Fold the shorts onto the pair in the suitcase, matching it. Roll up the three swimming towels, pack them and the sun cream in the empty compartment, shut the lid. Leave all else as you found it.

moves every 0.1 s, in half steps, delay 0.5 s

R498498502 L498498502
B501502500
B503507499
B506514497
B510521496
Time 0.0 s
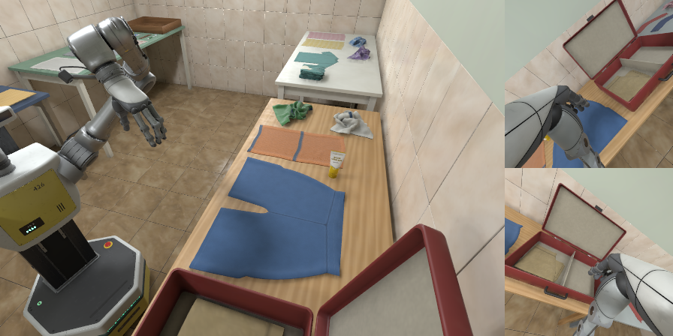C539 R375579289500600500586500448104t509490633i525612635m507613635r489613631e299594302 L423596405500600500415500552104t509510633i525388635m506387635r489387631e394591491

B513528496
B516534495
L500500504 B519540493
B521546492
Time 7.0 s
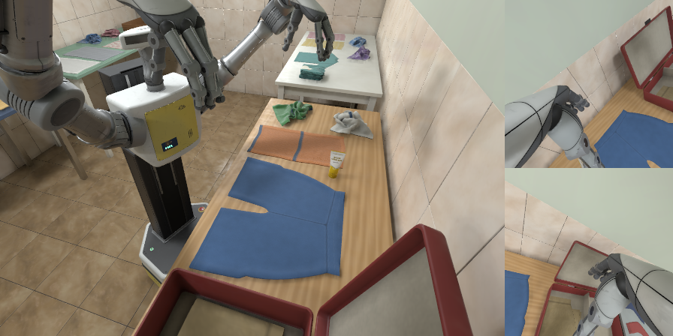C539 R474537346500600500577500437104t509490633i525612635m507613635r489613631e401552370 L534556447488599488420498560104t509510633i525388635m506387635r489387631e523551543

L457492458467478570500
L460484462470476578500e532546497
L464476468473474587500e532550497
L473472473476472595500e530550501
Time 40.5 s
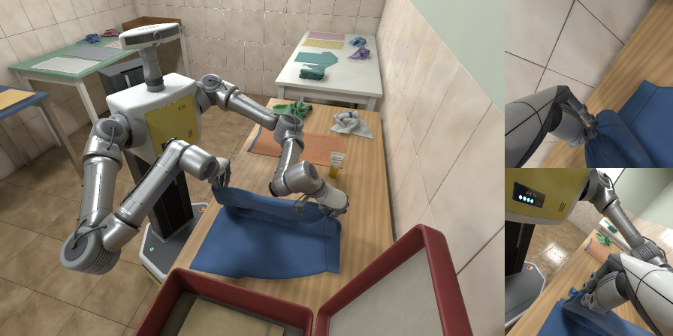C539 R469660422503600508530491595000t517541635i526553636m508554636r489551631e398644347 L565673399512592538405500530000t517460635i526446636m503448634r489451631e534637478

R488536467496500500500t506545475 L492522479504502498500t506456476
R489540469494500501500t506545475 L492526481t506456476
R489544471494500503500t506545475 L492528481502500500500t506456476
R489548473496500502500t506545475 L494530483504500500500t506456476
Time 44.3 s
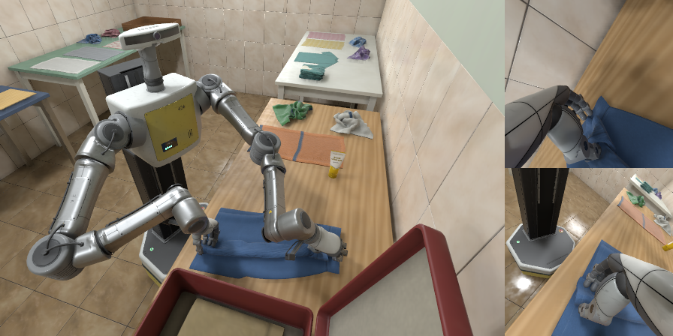C539 R457698385492596475530526592032t515528634i525575634m506577635r489573631e374652348 L560697378512592538405500531055t513485634i525414635m506414635r489414631e510643454

R495498490492500503500 L500498504
R495498489 L500498502498500500500
R495498489496500500500m501500501 L500496502496500500500
R495498489
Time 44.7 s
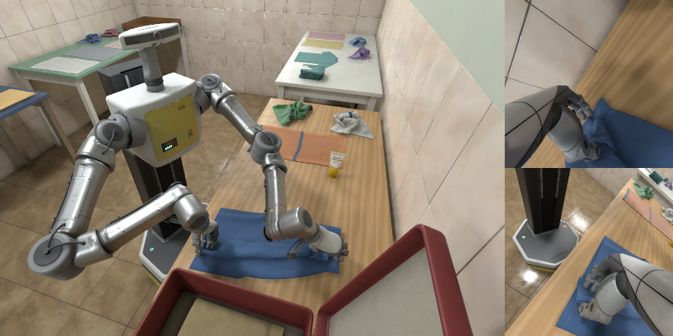C539 R456697382490594468530533589027t515529634i525572635m506573635r489573631e375651347 L560697377511593536405499531054t513484634i524414635m506414635r489414631e511643455

R495498487498500500500 L500498504
R494498485498500500500 L500496504498500502500
R494498485 L498492502496500502500
R494498485496500500500 L498490504496500500500
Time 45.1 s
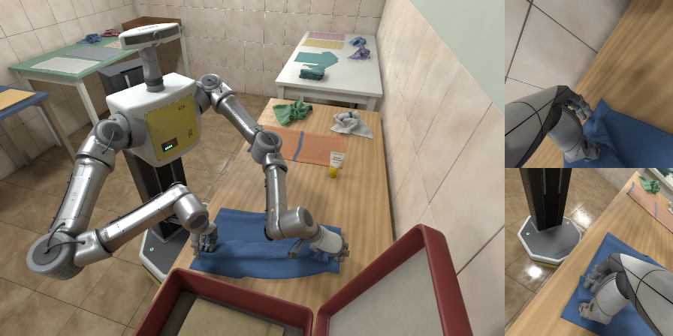C539 R455697379488593464529538588027t515529634i525572635m506572635r489573631e376649347 L561697377511593534405500531054t513484634i524414635m506414635r489414631e512643455

R494498483m499500500 L498486504494500501500
R492498481 L498482504492500503500
R492498481498500502500 L498478502490500503500
R492498481m500501499 L500476502488500503500
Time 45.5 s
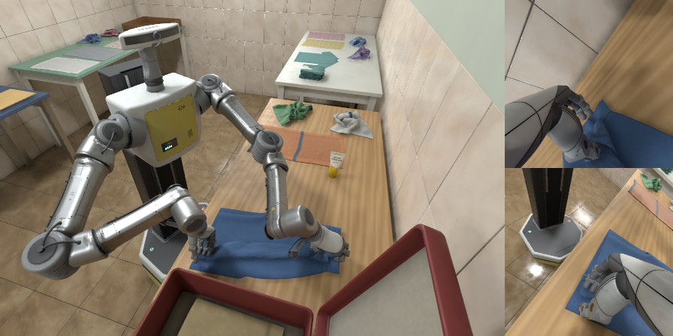C539 R454697376488592463529539587027t515529634i525572635m507572636r489573631e374648347 L561697376510594532405499531054t513484634i524414635m506414635r489414631e513643456

R492498479498500500500 L500476502489500505500
R492498481498500500500 L500478504490500503500
R494498485 L498482504492500503500
R495498489498500500500m500499500 L498486504492500503500
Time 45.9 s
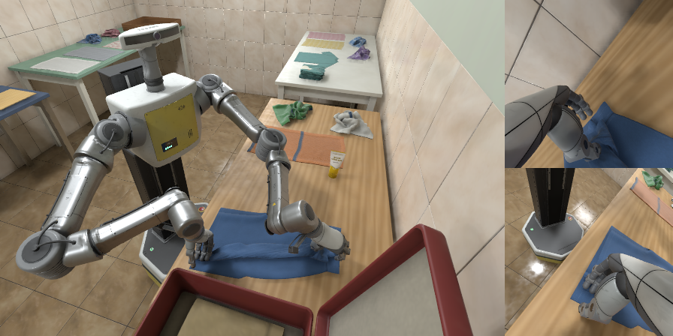C539 R453697372488592462529540587027t515529634i525572635m506572636r489573631e371647346 L561694376509595529405500531054t513484634i524414635m506414635r489414631e516643459

R495498490 L498490502
R497498494498500500500
L498496502498500500500
hold
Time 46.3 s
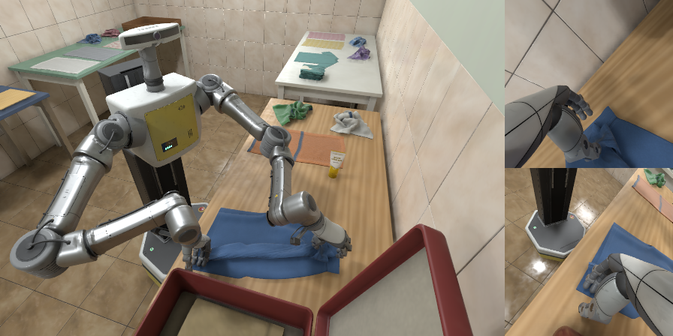C539 R451697366487591461528541586027t515529634i525572635m506573635r489573631e369645346 L561689376507598520405500531054t513484634i524414635m506414635r489414631e520642463

hold
hold
L500498504
R500498504
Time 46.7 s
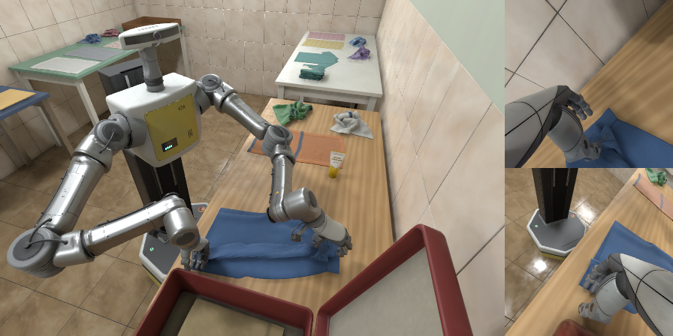C539 R450697364487591460528542586027t515529634i525572635m506572635r489573631e368644346 L560688375505598517405500531054t513484634i524414635m506414635r489414631e522642464

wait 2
R500496502 L498496504
R500488504502500500500 L499494506
R500480504504500500500 L499492508
R503470506506500497500 L499488510498500502500
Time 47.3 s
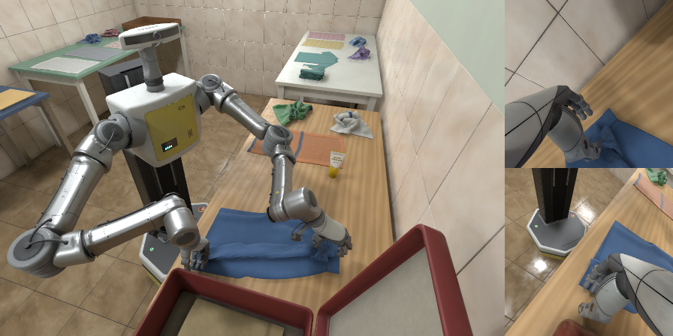C539 R450697364487591460528542586027t515529634i525572635m506572635r489573631e368644346 L560688375505598517405500531054t513484634i524414635m506414635r489414631e522642465

R505462508508500497500 L499484510496500502500
R507458513510500497500 L499482512494500501500
R512456515510500497500 L500480514494500501500
R514458519510500497500 L500478518494500503500e518492516
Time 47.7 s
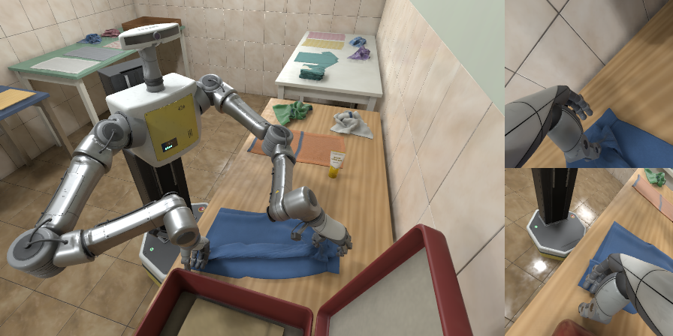C539 R450696364487591461528541587027t515529634i525572635m506572635r489573631e368644346 L560687376505598517405500531054t513484634i524414635m506414635r489414631e522642465

R517462522508500497500 L498478518494500503500
R519466528506500499500 L500478516494500503500
R523464530506500499500 L500478514494500503500
R524466534508500497500 L500478516
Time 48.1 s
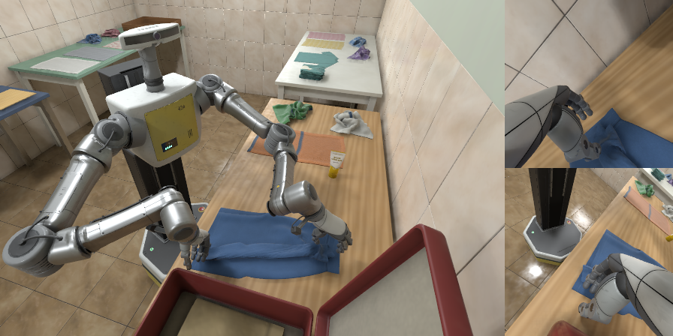C539 R452688366490594467529535589027t515529634i525572635m506572635r489573631e368640345 L560684378505599514405500531054t513484634i524414635m506414635r489414631e525642468

R526468537508500497500 L498480516496500502500
R529472541506500497500 L500478516494500503500
R531474545506500497500 L500478516494500503500
R533478549508500497500 L500478516494500503500
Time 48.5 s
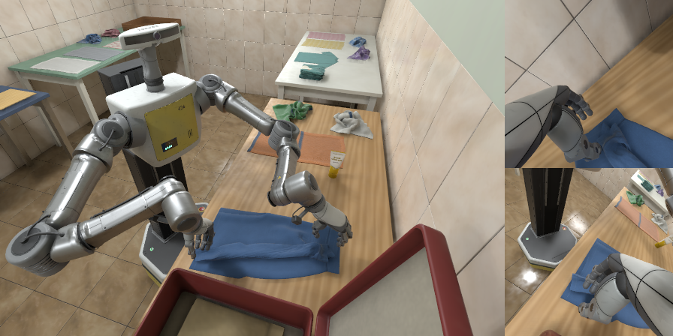C539 R456680372491596472530529591027t515529634i525572635m506572635r489573631e372638344 L560680380503600509405500531054t513484634i524414635m506414635r489414631e529642473

R535482548508500497500 L500478516494500503500
R533488545506500499500 L497482512
R529490541504500500500 L499486512496500500500
R522494532504500498500 L501488510
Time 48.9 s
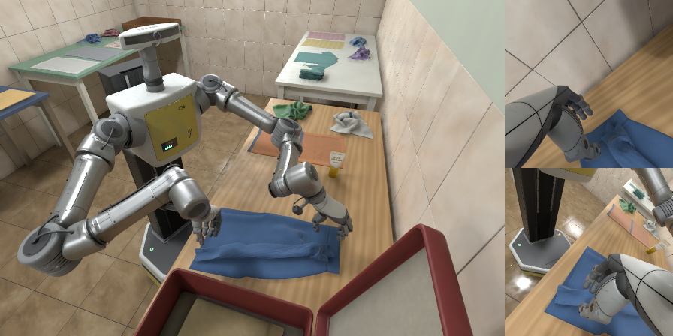C539 R461674378493597476530525592027t515529634i525572635m506572635r489573631e379637344 L560676383502600506405500531054t513484634i524414635m506414635r489414631e532641477

R515496525 L499490508
R507498513
hold
hold
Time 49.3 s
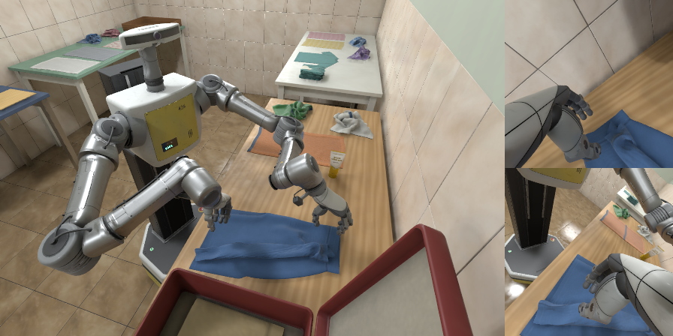C539 R470670390494598482530520593027t515529634i525572635m506572635r489573631e389638345 L560671385500600502405500531054t513484634i524414635m506414635r489414631e534641480

hold
R500498502502504500500t499496500i500504500m500504501r500504500 L498500502498498500500t499504500i500496500m500497500r500496500
R502498500502506498500t499493500i500507500m500508501r500507500 L496502502t499507500i500493500m500493500r500493500
R502498498500510498500t498490500i500510500m500511500r500510500 L492504501t498510500i500490500m500490500r500490500
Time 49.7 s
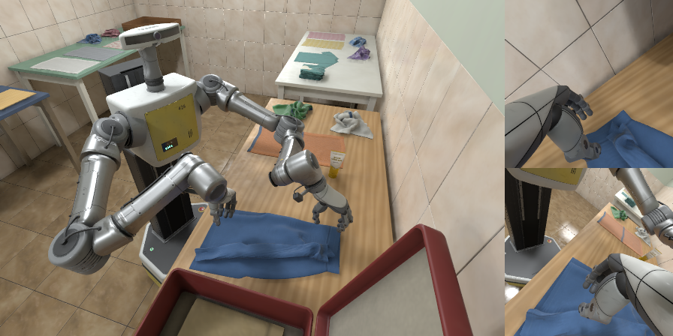C539 R473670394495598483530518594027t515529634i525572635m506572635r489573631e394639345 L560670386500600501405500531054t513484634i524414635m506414635r489414631e535641481

R504498496500512498500t498489500i500511500m500511500r500511500 L490506499500498500500t498511500i500489500m500489500r500489500
R506500495500516496500t498489500i500511500m500511500r500511500 L488508499498496500500t498511500i500489500m500489500r500489500
R506500495500518496500t498489500i500511500m500511500r500511500 L486508502498496500500t498511500i500489500m500489500r500489500
R506500495502518496500t498489500i500511500m500511500r500511500 L486508502498496500500t498511500i500493501m500489500r500490500
R506500495502520496500t498489500i500511500m500511500r500511500 L486510500498494500500t499509499i500494500m500491500r500492500
